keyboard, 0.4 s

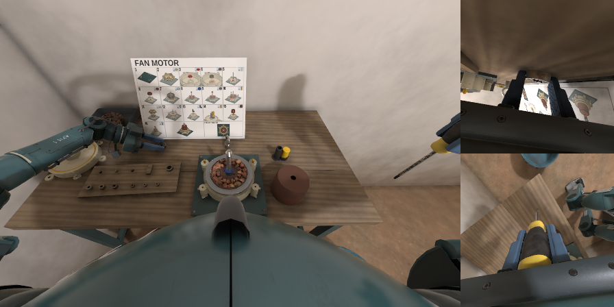R 390 200 202, -3 100 1, -35 0 -94, 29. L -282 477 449, 77 60 22, -27 0 96, 35. Base. Head 0 50. Camera 493, 0 77 64, 100 0 0

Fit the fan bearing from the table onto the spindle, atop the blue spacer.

R> x28 L> d8 r19 s6 e1 x35
